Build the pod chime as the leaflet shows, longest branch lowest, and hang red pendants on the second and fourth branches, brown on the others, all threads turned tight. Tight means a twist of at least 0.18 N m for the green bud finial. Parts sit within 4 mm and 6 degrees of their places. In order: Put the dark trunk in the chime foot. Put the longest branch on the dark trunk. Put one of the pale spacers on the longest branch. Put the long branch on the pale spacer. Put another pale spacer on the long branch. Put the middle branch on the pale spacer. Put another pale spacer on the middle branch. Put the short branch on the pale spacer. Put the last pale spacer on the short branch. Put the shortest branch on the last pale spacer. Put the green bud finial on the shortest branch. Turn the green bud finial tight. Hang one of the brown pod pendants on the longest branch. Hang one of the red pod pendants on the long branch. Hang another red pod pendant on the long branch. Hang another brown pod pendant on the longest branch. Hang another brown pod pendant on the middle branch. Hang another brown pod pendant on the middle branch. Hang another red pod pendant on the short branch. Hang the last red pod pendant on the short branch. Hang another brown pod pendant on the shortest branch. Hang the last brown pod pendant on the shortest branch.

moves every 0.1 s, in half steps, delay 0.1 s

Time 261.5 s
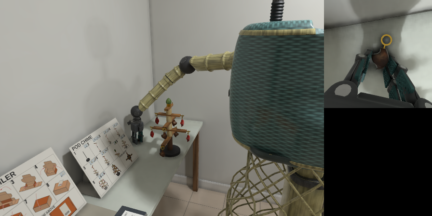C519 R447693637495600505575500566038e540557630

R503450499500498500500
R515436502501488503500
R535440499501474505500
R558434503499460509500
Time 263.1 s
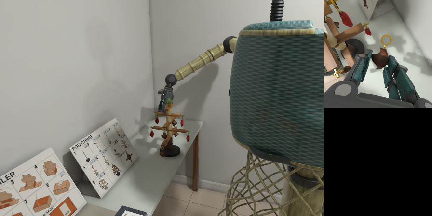C519 R499635639469590470450512586038e629532662

R560444493478446526500
R553452489473448526500
R543460486469450526500
R534472478468454528500
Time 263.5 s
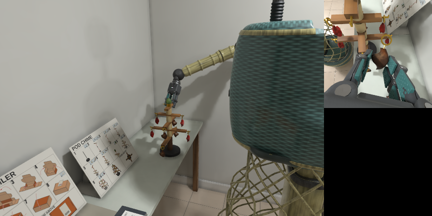C519 R512624637469577443419511558038e642537661

R524480475469460526500
R516488477475468520500
R508494479482478515500
R502500485489488507500
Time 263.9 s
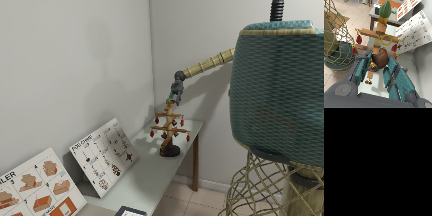C519 R517620632476559423406505533038e640540661

hold
hold
R500498500
R501500498
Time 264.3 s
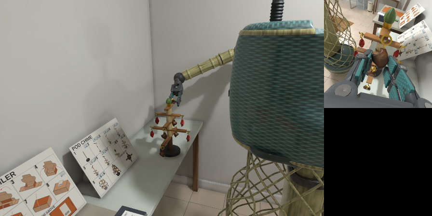C519 R517620631478556420405504530038e639540661

R504514486500504500500
R506526473500508500500
R503528474
R499522481
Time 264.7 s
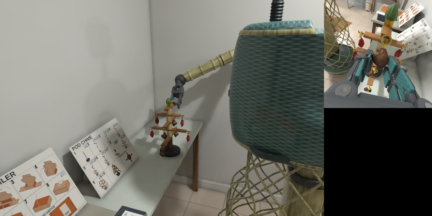C519 R518625627475556421406504533038e641541661

R492518482497500501500
R490514478495498501500
R491512476494496503500
R492512474493496505500
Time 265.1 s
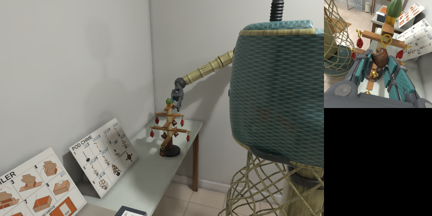C519 R516628623475553419405504531038e637543661

R490512473491496504500
R489510475489496503500
R489510475491496504500
R491506479492496502500
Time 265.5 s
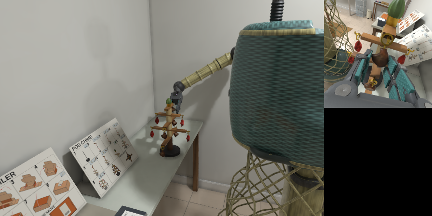C519 R514631618476546414404503528038e632546662

R499502495
R506498510
R505498512
hold
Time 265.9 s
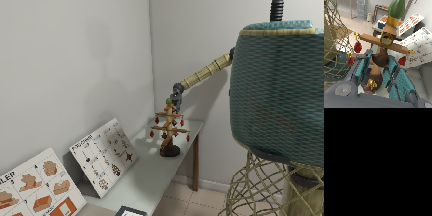C519 R514631618477544413404504527038e632546662

hold
R499498497
hold
hold
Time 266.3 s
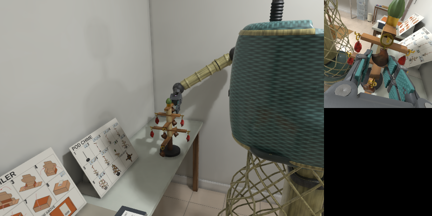C519 R514631618477544413404504527038e632546662

R498500499
R497502498499498502500
hold
R499500497500500500512
